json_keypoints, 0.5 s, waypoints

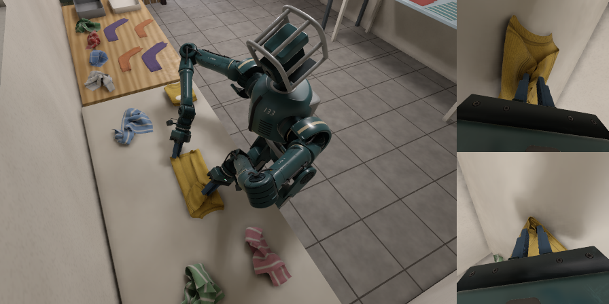R 462 -144 884, 50 41 -76, -58 -49 -65, 18. L 412 108 894, 71 0 -71, 71 1 71, 18. Base. Camera 602 683 1879, -29 -57 -77, -90 44 1
{"right": {"points": [402.7, -193.6, 975.5, 473.5, -134.5, 896.3, 451.4, -153.1, 871.8]}, "left": {"points": [327.0, 108.1, 978.6, 425.3, 108.2, 907.2, 398.7, 107.8, 880.6]}, "base": [0.0, 0.0, 0.000]}

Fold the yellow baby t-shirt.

{"right": {"points": [399.1, -194.0, 978.3, 469.6, -134.9, 898.9, 447.1, -153.7, 874.2]}, "left": {"points": [323.8, 107.6, 982.6, 422.1, 107.7, 911.2, 395.5, 107.3, 884.6]}, "base": [-0.2, 0.0, 0.000]}
